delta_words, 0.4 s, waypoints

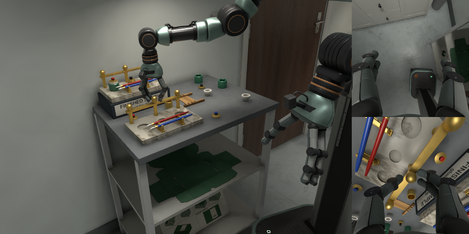R -112 430 1003, 1 100 0, -93 0 36, 29, tips 0 -24 145, 12 22 146, -12 22 147. L 218 362 482, -40 91 -12, -30 0 96, 126, tips 0 75 145, 12 -74 147, -12 -74 147. Base. Camera 534, -3 46 89, 100 6 0

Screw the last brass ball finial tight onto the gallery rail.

R away 2 ccw 53 open 1t500500500i500500500m500500500 L right 0 B500500500
